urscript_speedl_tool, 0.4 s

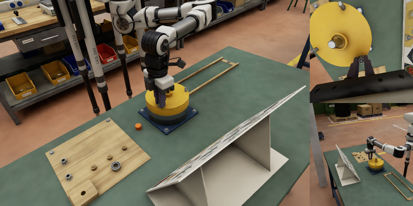R -18 477 590, 1 100 0, 57 0 -82, 16. Base. Camera 591, -5 63 78, 100 8 0

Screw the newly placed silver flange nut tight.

speedl(in_tool([0.000, 0.001, 0.000, 0.00, 0.00, 2.16]), a=5)
rq_move(238)
set_base([0.000, 0.000, 0.000])
